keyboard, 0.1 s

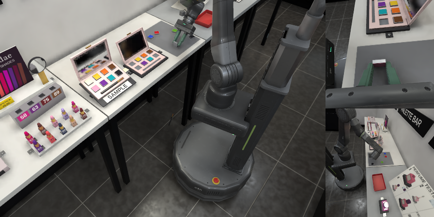R 93 824 1190, -46 71 -54, -76 0 65, 28. Camera 1708, 1 77 64, 100 -1 0

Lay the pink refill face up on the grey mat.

> r2 i2 l2 x2
